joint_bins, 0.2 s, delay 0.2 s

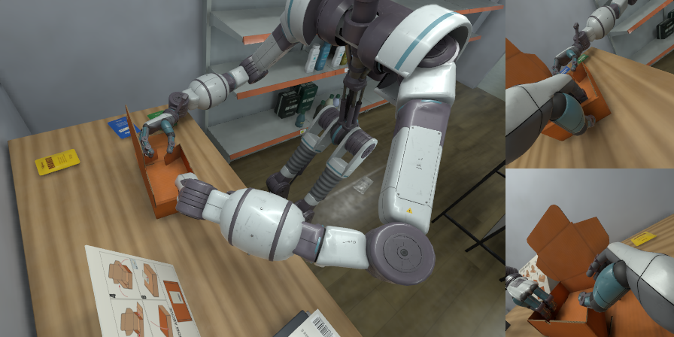R joints 13 39 -9 103 113 -28 -9, 624 -215 859, 18 93 -31, 97 -13 18, 43, tips 27 29 152, 30 91 154, 7 92 154. L joints 75 40 -76 97 96 -54 -53, 612 13 819, -2 -10 -99, 9 99 -11, 4, tips 22 -51 151, 29 -75 153, 6 -75 153. Torso joints 502. Base. Camera 804 499 1562, -45 -51 -73, -83 54 14

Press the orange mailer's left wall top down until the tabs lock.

128 128 128 128 128 128 128 100 128 128 128 128 128 128 128 128 128 127 129 128 126 138 131 119 0 128 128 128 128 128 128 128 128 128 128 128 128 128
